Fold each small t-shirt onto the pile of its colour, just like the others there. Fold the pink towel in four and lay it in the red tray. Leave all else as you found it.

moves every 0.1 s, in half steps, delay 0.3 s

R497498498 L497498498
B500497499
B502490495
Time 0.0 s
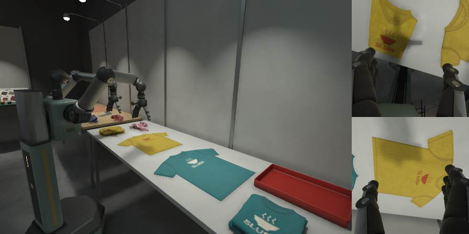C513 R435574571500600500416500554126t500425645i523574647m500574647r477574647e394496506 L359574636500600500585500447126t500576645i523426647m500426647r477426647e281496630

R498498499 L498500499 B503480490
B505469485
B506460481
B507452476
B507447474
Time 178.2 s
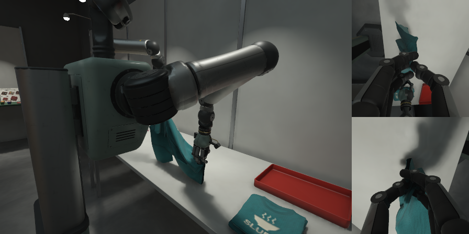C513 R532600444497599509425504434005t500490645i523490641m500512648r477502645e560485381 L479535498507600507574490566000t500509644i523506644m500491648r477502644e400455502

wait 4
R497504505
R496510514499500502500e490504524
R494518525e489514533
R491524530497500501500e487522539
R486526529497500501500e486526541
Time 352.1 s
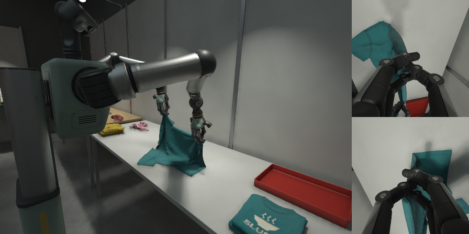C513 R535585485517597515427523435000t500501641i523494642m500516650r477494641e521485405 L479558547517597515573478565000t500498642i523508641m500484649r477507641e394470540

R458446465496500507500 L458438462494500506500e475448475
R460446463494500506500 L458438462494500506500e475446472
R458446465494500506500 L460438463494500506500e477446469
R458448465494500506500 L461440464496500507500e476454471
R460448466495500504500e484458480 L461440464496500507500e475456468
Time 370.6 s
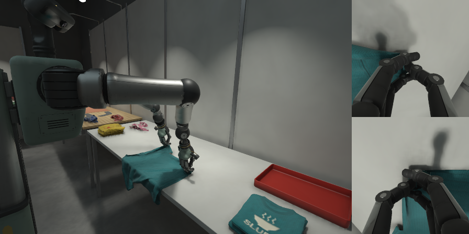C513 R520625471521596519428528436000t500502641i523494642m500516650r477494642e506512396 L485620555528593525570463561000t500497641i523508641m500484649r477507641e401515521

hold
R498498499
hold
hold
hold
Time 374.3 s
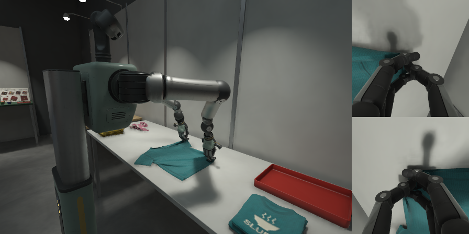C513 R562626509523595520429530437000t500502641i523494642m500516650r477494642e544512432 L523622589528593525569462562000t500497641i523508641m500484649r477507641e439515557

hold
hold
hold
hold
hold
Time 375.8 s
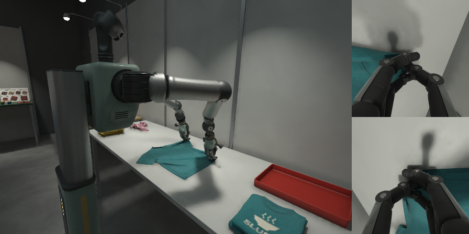C513 R562626509524595521429531437000t500502641i523494642m500516650r477494642e545513433 L524623590530592526568460562000t500497641i523508641m500484649r477507641e440516557

R500502500504500498500 L501514503e499530494
L500506500502500497500
L498500499
R497498501
hold
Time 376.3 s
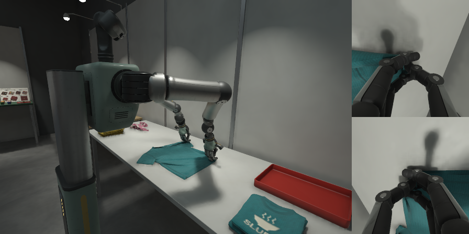C513 R563627510526594523430534438000t500502641i523494642m500516650r477494642e545514432 L525627590533590529567456560000t500497641i523508641m500484649r477507641e439521557

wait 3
Lt500488492i500499500m500520492r500498500
Lt500502498i500488503m500510495r500488503
L499496502499500502500t500520503i500477505m500497498r500480505
L501494503t500530504i500473505m500490498r500477505
Lt500530504m500488499r500483503
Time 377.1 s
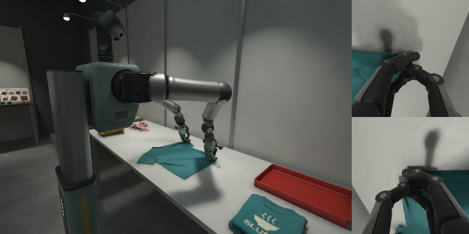C513 R563627510526594523430534438000t500502641i523494642m500516650r477494642e545514432 L525627590533590529567456560000t500498641i523505642m500484649r477504642e439521558

L500496500t500517502i500485501m500492500r500485501
L502494501t500507500
L502494501500502500500
Lr500497500
hold
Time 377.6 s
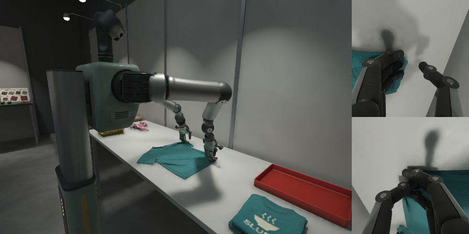C513 R563627510526594523430534438000t500502641i523494642m500516650r477494642e545514432 L526626591532590529567457560036t500527645i523476647m500474647r477477646e440521557

hold
L495482497499500502500
L493466493498500503500
L490452486497500505500
L485446479496498507500
L483450475492498509500
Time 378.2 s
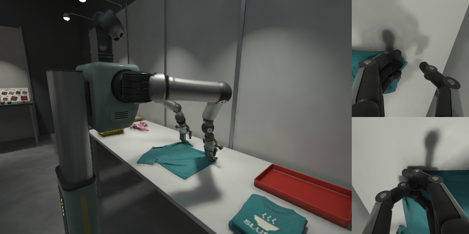C513 R563627510526594523430534438000t500502641i523494642m500516650r477494642e545514432 L526624591532591528568457560036t500528645i523474647m500474647r477475646e439518557

L482460472491500511500
L482468465491500511500
L482472461491500511500
L481474455490500513500
L478476448490500513500
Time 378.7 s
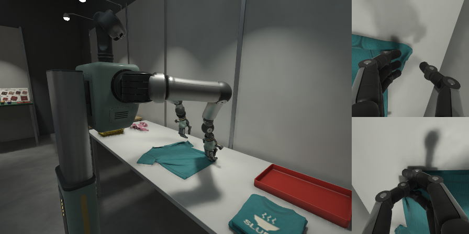C513 R563627510526594523430534438000t500502641i523494642m500516650r477494642e545514432 L522611584524595522571467563036t500528645i523474647m500474647r477474646e438509559

L478480441488500511500
L477482439488500511500
L475486435490500513500
L475488430491500511500
L479492440492500509500
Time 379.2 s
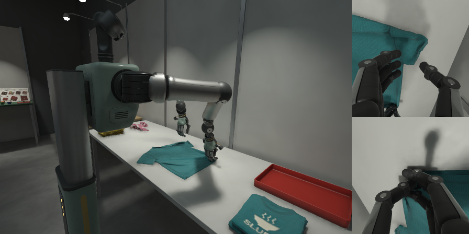C513 R563627510526594523430534438000t500502641i523494642m500516650r477494642e545514432 L517606571515598513573480565036t500528645i523474647m500474647r477474646e439505559

L483496456494500506500
L492498476
L495500492499500502500
hold
L497498501
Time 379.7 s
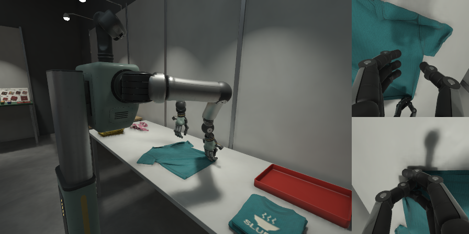C513 R563627510526594523430534438000t500502641i523494642m500516650r477494642e545514432 L513604556507600507574490566036t500528645i523474647m500474647r477474646e439503558

hold
hold
L495504497499498502500
L492512495499496502500
L490520494497494501500
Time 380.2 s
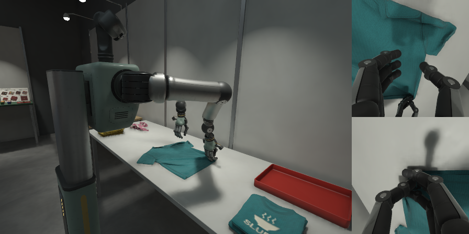C513 R563627510526594523430534438000t500502641i523494642m500516650r477494642e545514432 L512604556506600506574491566036t500528645i523474647m500474647r477474646e440503558

L488524493496492502500
L485526493496492502500
L485526493496492502500e505514496
L484526495496492502500
L485526493496492502500
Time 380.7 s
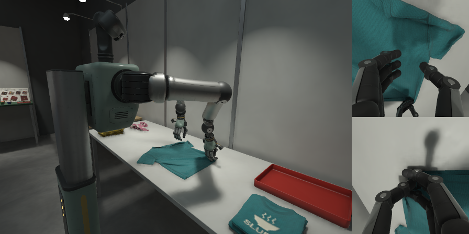C513 R563627510526594523430534438000t500502641i523494642m500516650r477494642e545514432 L510610555504600504571494571036t500528645i523474647m500474647r477474646e440507558

L484526495498492503500
L485526498498492503500
L485526498496492502500
L485526498496492502500
L485526498
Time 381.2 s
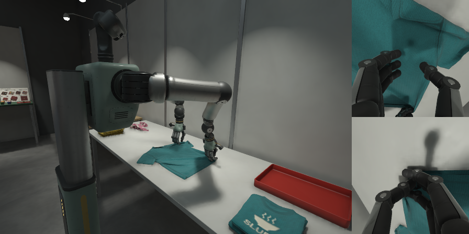C513 R563627510526594523430534438000t500502641i523494642m500516650r477494642e545514432 L507618553501600501565498576036t500528645i523474647m500474647r477474646e440511558

L482528498500498500500
L482528503
L482524506
L480518509
L483510513
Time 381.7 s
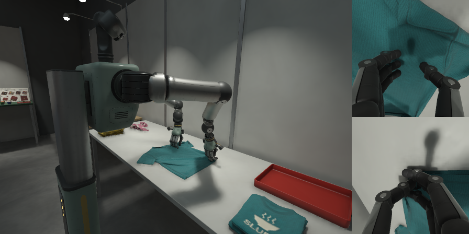C513 R563627510526594523430534438000t500502641i523494642m500516650r477494642e545514432 L503625554500600500562500579036t500528645i523474647m500474647r477474646e438516559

L483504520
L481500526
L481498526
L481498526
L481498526
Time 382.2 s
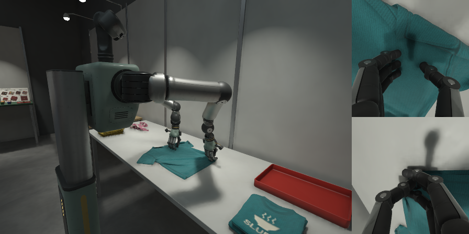C513 R563627510526594523430534438000t500502641i523494642m500516650r477494642e545514432 L498629558500600500562500578036t500528645i523474647m500474647r477474646e435518561

L481498526
L481498526
L483498523
L489498514
hold
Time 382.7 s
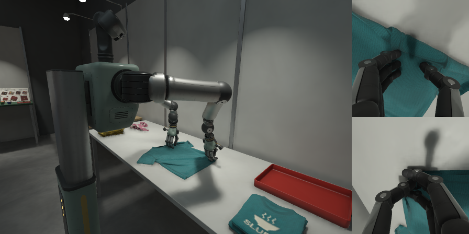C513 R563627510526594523430534438000t500502641i523494642m500516650r477494642e545514432 L493629566500600500562500578036t500528645i523474647m500474647r477474646e430517564

hold
hold
hold
L490498508
L483498520
L481498526
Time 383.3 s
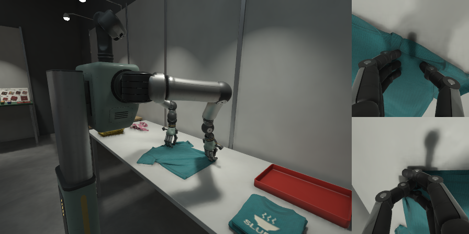C513 R563627510526594523430534438000t500502641i523494642m500516650r477494642e545514432 L493629567500600500562500578036t500528645i523474647m500474647r477474646e429517565

L481498526
L481498526
L481498523
L481498523
L481498523
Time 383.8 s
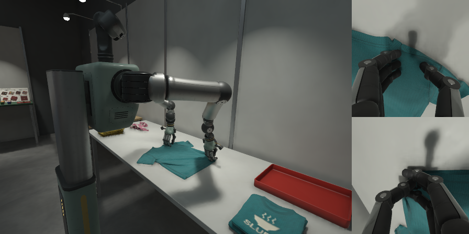C513 R563627510526594523430534438000t500502641i523494642m500516650r477494642e545514432 L488629574500600500562500578036t500528645i523474647m500474647r477474646e426517567

L482498524
L482498524
L481498526
L480496528e494494501
L480492528
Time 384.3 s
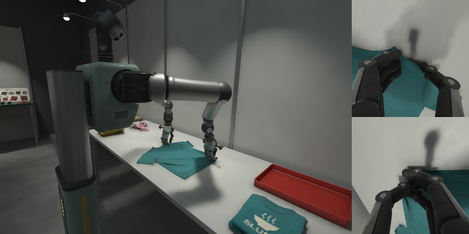C513 R563627510526594523430534438000t500502641i523494642m500516650r477494642e545514432 L484629581500600500562500578036t500528645i523474647m500474647r477474646e422516569

L482488524
L487486518
L490484508
L493482503
L493478503
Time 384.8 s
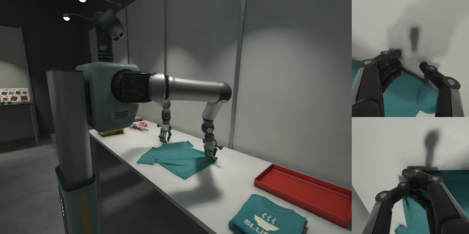C513 R563627510526594523430534438000t500502641i523494642m500516650r477494642e545514432 L480627588500600500562500578036t500528645i523474647m500474647r477474646e419514570

L495470504
L496466502
L497464498
L497462498
L496466500
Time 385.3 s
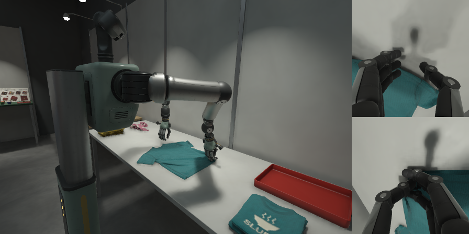C513 R563627510526594523430534438000t500502641i523494642m500516650r477494642e545514432 L478620589500600500562500578036t500528645i523474647m500474647r477474646e416510572

L498474499
L498486499
L499494497
hold
hold
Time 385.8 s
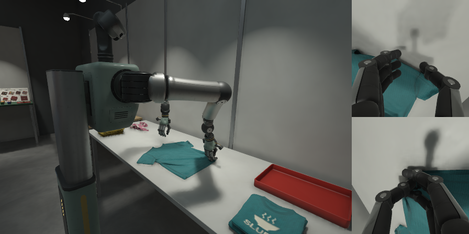C513 R563627510526594523430534438000t500502641i523494642m500516650r477494642e545514432 L478613590500600500562500578036t500528645i523474647m500474647r477474646e414506572

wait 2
Rt500509495i500503501m500480492r500502501
R501498498t500492501i500516504m500493496r500516504
R503498499t500475504i500527505m500509497r500530505
R502496501t500469504i500529503m500514497r500532503
R502496501500498500500t500472503m500516498
R502496501t500483501i500513500m500509499r500512500
R502498501t500492500m500504500
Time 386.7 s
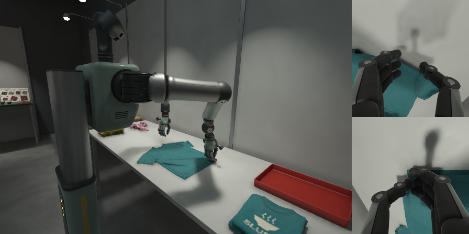C513 R563627510526594523430534438027t500480644i523521646m500524647r477522646e545514432 L478613590500600500562500578036t500528645i523474647m500474647r477474646e414506572

R503498502
hold
R503496499
hold
R502498501
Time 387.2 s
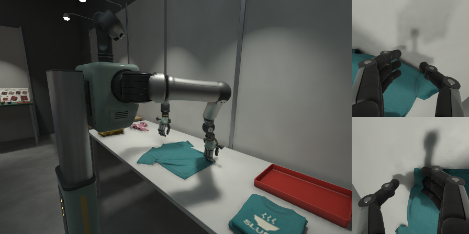C513 R564627511525594523430534437045t500468645i523530646m500530646r477529646e545514433 L478613590500600500562500578036t500528645i523474647m500474647r477474646e414506572

R500498500
hold
hold
hold
hold
R499488497497500501500t500501500i500499500m500499500r500500501 L491494485500502500500t500499500i500502500m500502500r500501500
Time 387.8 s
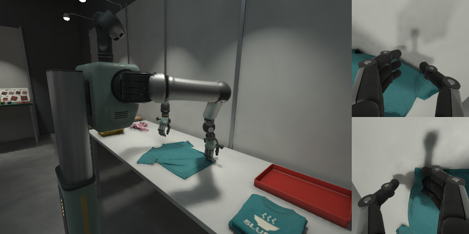C513 R565627511525594523430534437045t500468645i523530646m500531646r477530646e545514433 L478613590500600500562500578036t500528645i523474647m500474647r477474646e414506572

R499474497496500502500t500504500i500496500m500495500r500496500 L484488469500504500500t500498500
R498460496494500506500t500505500 L477482450501506498500t500494498i500503499m500504499r500503499
R499452494493502507500i500496500m500495500r500495500 L471478437501508498500t500499500i500501500m500501500r500501500
R498454496493502507500t500502500i500499500m500499500r500499500 L468480430500510500500e475482506
R498462496493500507500t500509498i500496499m500496499r500496499 L470486432499508502500
R493472489493500507500t500502500i500498500m500499500r500499500 L471492430499508502500
